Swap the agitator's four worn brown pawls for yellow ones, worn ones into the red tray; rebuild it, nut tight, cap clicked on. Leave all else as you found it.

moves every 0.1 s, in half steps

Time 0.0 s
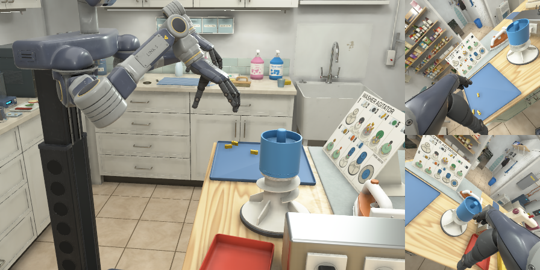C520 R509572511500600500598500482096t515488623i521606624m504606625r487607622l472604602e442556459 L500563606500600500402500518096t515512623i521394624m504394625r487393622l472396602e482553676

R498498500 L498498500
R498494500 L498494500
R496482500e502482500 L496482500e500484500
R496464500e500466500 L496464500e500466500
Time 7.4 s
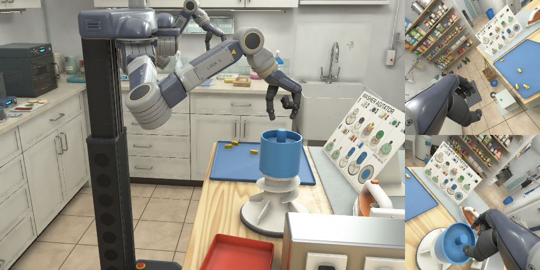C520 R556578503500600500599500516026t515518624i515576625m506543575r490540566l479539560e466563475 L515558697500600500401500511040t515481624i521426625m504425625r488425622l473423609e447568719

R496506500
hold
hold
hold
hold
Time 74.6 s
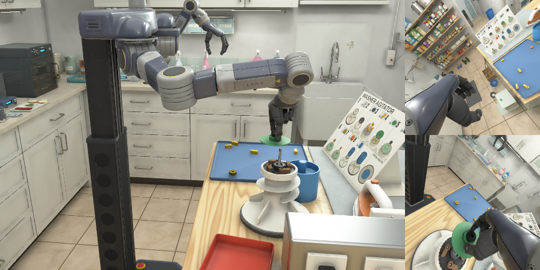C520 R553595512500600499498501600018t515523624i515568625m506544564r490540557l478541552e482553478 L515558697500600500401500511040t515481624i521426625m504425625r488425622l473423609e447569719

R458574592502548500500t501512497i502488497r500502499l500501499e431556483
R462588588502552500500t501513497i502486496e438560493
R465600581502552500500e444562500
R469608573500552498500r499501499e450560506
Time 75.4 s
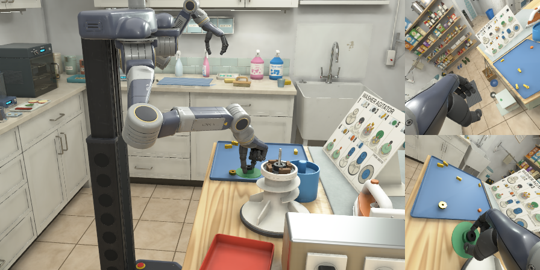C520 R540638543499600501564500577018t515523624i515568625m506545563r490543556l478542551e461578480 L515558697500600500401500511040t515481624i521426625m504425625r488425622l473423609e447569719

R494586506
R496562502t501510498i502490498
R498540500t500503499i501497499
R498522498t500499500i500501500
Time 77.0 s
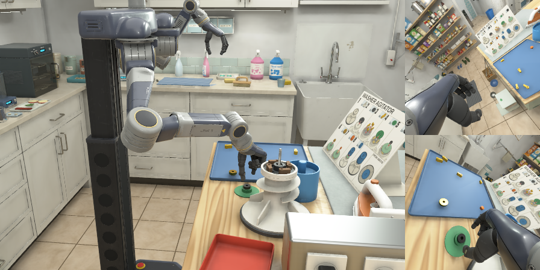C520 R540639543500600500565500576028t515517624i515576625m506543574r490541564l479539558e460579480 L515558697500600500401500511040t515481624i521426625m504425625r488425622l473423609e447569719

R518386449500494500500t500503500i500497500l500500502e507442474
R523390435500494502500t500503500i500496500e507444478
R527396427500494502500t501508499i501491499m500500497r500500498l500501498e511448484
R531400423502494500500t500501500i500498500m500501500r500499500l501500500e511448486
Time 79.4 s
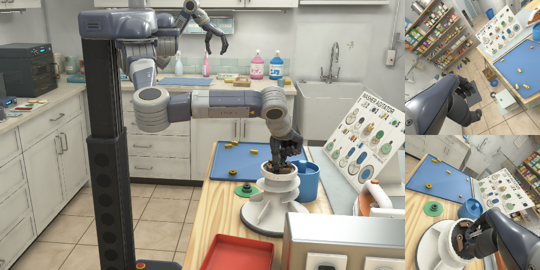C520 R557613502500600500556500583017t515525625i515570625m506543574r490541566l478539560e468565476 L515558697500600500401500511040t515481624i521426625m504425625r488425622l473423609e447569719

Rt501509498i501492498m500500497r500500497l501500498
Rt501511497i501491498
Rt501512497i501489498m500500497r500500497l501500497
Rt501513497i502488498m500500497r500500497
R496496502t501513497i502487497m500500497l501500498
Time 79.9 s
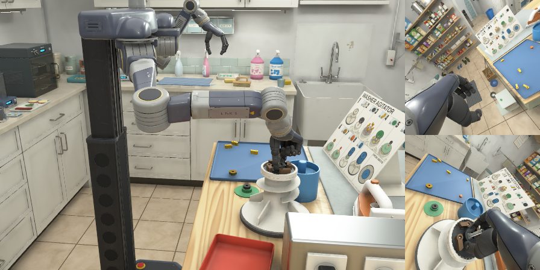C520 R557614502500600500556500583015t515526624i515569625m506544571r490540562l479539556e468565476 L515558697500600500401500511040t515481624i521426625m504425625r488425622l473423609e447569719

R498478502t501514496i502486496m500500497r500500497l501500498
R498452502
R496420502m500500497r500501497l500500498e504456490
R496404506t501510498i501491498m500500497l500500498
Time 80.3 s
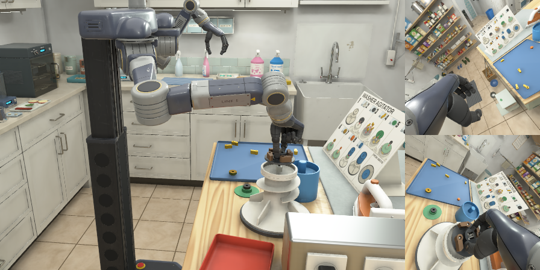C520 R556601502500600500556500583015t515526624i516569625m506544567r490541559l479539554e469560474 L515558696500600500401500511040t515481624i521426625m504425625r488425622l473423609e447569719

R497420528500502500500t501506499i500495499m500500497r500501497
R496454556500506500500t501508499i500493499m500500497r500501498l500501499
R496500586500510500500t501510498i501492498m500501498l500501499e502496500
R494540606500514500500t501511498i501490498m500501498l500501499e506512504
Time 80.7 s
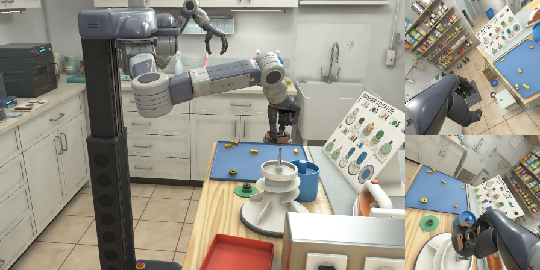C520 R556596517500600500561501580015t515526624i515569625m506544564r490542557l479540552e470555474 L515558697500600500401500510040t515481624i521426625m504425625r488425622l473423609e447569719

R495566612500516500500t501512497i502488497r499501499l500501499e514528509
R495578610502516498500t501514497i502487497e521532513
R494582608502514498500t501514496i502486496l500501499e529530517
R492584608500514500500r500501499
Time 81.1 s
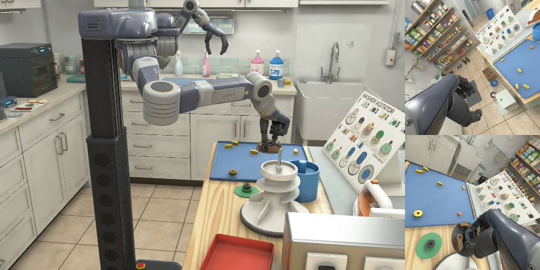C520 R555613542499600500569500572015t515527624i515569625m506545563r489542556l478541551e474561476 L515558697500600500401500511040t515481624i521426625m504425625r488425622l473423609e447568719

R492584608500516500500
R494584608500516498500
R494584608500516498500
R494584606500516498500
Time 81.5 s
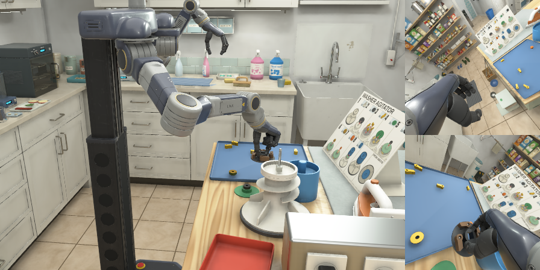C520 R554632566499600500577501563015t515526624i515569625m506545563r490543556l478542551e486571485 L515558697500600500401500511040t515481624i521426625m504425625r488425622l473423609e447569719

R496580598500516498500
R496576586500514498500
R496568554e514548551
R497556522t501511498i501490498e503528528
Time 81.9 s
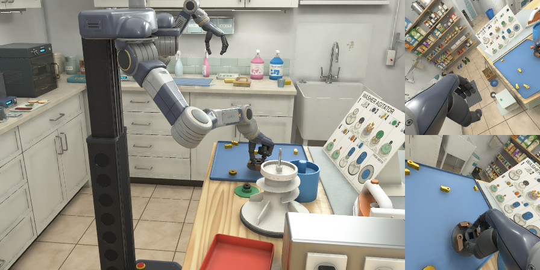C520 R554648582500600500582500557015t515526624i515569625m506545563r490543556l478542551e492585499 L515558697500600500401500511040t515481624i521426625m504425625r488425622l473423609e447568719

R498540502t500504499i500497499e497518514
R498524496t500499500i500501500e494512506
R498512496t500498500i500502500e496506502
Rt500497500i500503500e500502502
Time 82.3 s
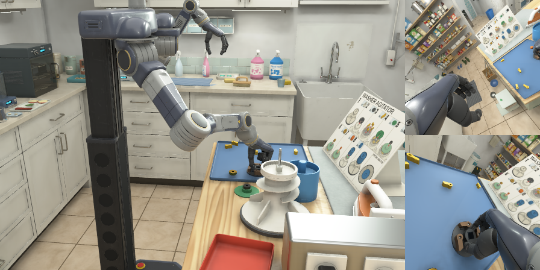C520 R554653582500600500582500557018t515524624i515571625m506545563r490543556l478542551e491588501 L515558697500600500401500511040t515481624i521426625m504425625r488425622l473423609e447569719

Rt500497500
hold
Rt500497500i501500500m500499504r500499502l500499501
Rm500499506r500497503l501497503
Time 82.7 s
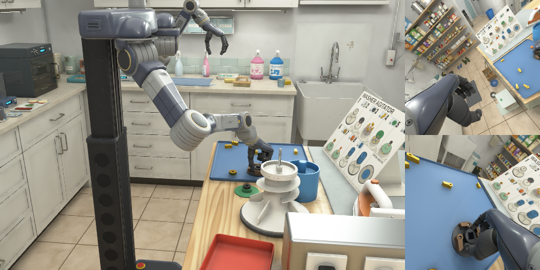C520 R554653582500600500582500557022t515521624i515573625m506544565r490542557l478541551e491588501 L515558697500600500401500511040t515481624i521426625m504425625r488425622l473423609e447569719

Rr500498506l501498505
Ri499500500m500500506r500500504l500500504
R500498496m500500505r500500503l500500503
Rr500500502
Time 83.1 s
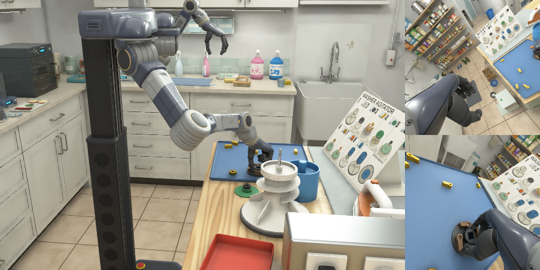C520 R554653582500600500582500557022t515520624i515572625m506543572r490541562l478540556e491588501 L515558697500600500401500511040t515481624i521426625m504425625r488425622l473423609e447569719

R498498496500502500500r500500502l501500502
Ri500501501r500500502
R498500498r500500502l501500502
hold
R498490498i500501500r500500502
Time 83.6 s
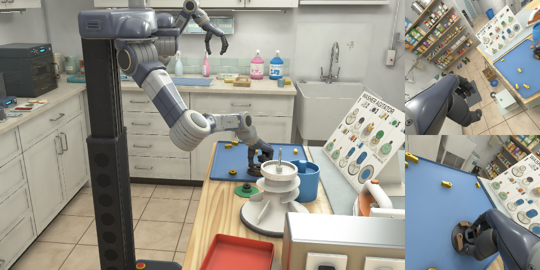C520 R554653582500600500582500557022t515520624i515572626m506544573r490541564l479539559e491588501 L515558697500600500401500511040t515481624i521426625m504425625r488425622l473423609e447569719

R498470498r500499501
R500460492500488500500t500509500i500493500m500500501r500499501l500500501
R501466480500468500500t500510500i500494500
R503480472500454500500t500505500i500494500
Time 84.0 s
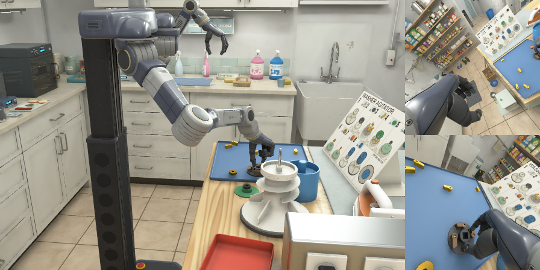C520 R554646580500600500575500566015t515526624i515569626m506543574r490540566l479539559e493581497 L515558697500600500401500511040t515481624i521426625m504425625r488425622l473423609e447569719

R505492468500448500500t500504500i500494500
R507498468500446500500t500502499i500495499
R505504476502456500500t501508498i501491497m500500498r500501498l500500498
R501510486502470500500t500501499i500497499m499500500r500501500l501500500
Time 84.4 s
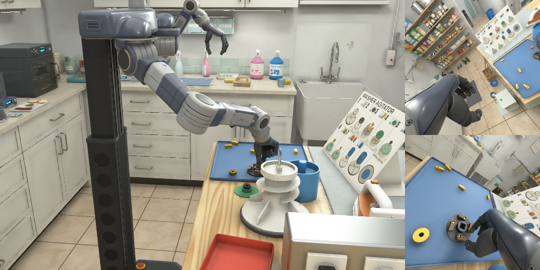C520 R556645574500600500546500589007t515531624i516562625m506543574r490540566l479539559e496573494 L515558697500600500401500511040t515481624i521426625m504425625r488425622l473423609e447569719

R498512490500484500500t501504499i501494499m500500499r500500499l500500499
R498506496500494500500t500507498i501491498m500500497r500500497l500500498
Rt501510497i502489496r500500497l500500497
Rt499497501i499504501m500500502r500500502l500500501
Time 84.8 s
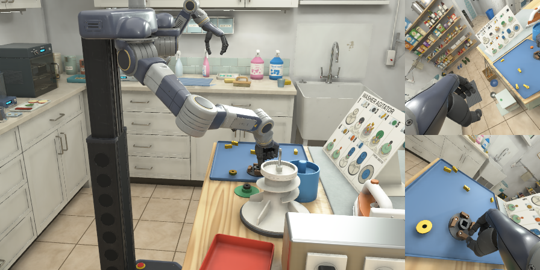C520 R556647573500600500540500592000t516538622i517552622m506544571r490540563l478539557e495575495 L515558697500600500401500511040t515481624i521426625m504425625r488425622l473423609e447569719

Rt499493503i498511503m500500502r500500502l500500502
Rt499492503m500500502r500500502
Rm500500501r500500501l500500501
hold
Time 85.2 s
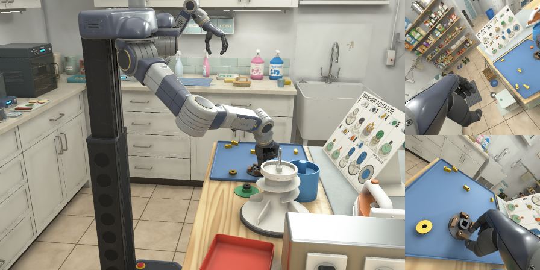C520 R556647573500600500540500592007t515531624i515563625m506543574r490540566l478539559e495575495 L515558697500600500401500511040t515481624i521426625m504425625r488425622l473423609e447569719

hold
R496506498500498500500
R496516500500496500500t500502500e502506506
R496522500500496500500t500506500i500496500e502510510
R496524500500496500500e500514510
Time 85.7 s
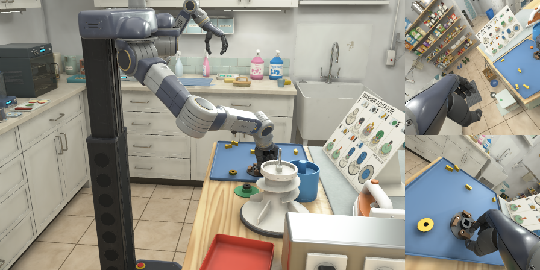C520 R556650573500600500538500593005t515532625i515562625m506543574r490540566l478539559e496576496 L515558697500600500401500510040t515481624i521426625m504425625r488425622l473423609e447569719

R498516500t500505500i500496500e500510508
Rt500505500i501495500e502504504
R498500498t500502499i500499500
Rt501506498i501495498m500500499r500500499l501500499
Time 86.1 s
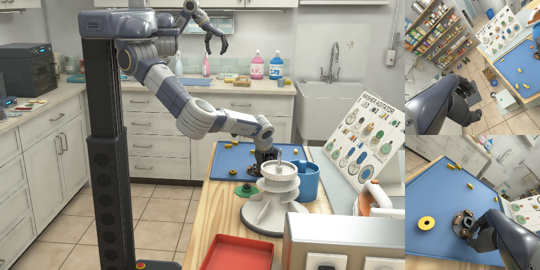C520 R556652573500600500537500593000t515536625i516559626m506543574r490540566l478539559e496578497 L515558697500600500401500511040t515481624i521426625m504425625r488425622l473423609e447569719

Rt501511496i501491496m500500497r500500497l501500497
Ri502489496
Rt501511496m500500497r500500497
Rm500500497r500500497l501501498
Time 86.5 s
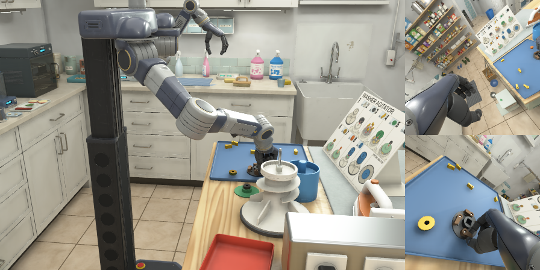C520 R556653573500600500537500593000t515537624i516559625m506544571r490540563l479539557e496578497 L515558697500600500401500511040t515481624i521426625m504425625r488425622l473423609e447569719

Rm500500497l501501498
R498494498t501510497m500500497r500500497l500501498
R498486498
R498476498m500500497r500501497l500500498
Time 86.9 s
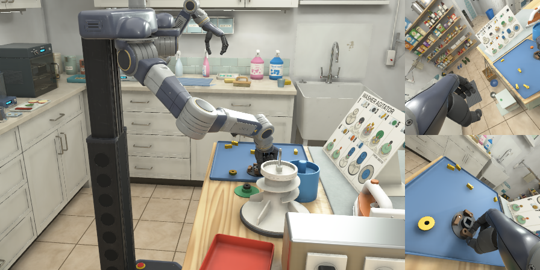C520 R556651573500600500537500593000t515538624i516559625m507544568r490540560l479540554e496577497 L515558697500600500401500511040t515481624i521426625m504425625r488425622l473423609e447569719

R498468498
R493456482502504500500m500500497r500501498l500501498
R484446459502510500500e476464459
R477438431500516500500m500501497r499501498l500501498
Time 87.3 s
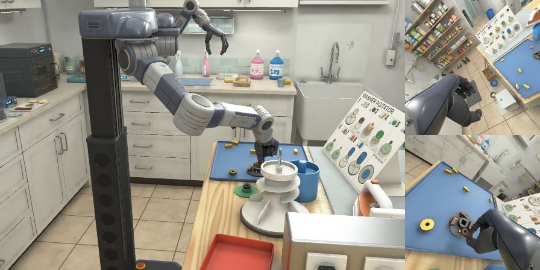C520 R554642569500600500540500592000t515538624i516558625m507544565r490541557l478541552e493572491 L515558697500600500401500511040t515481624i521426625m504425625r488425622l473423609e447569719

R470430407500522500500
R466426395500524502500e417456435
R466428393500526502500e414452444
R468428395500526500500e410452454
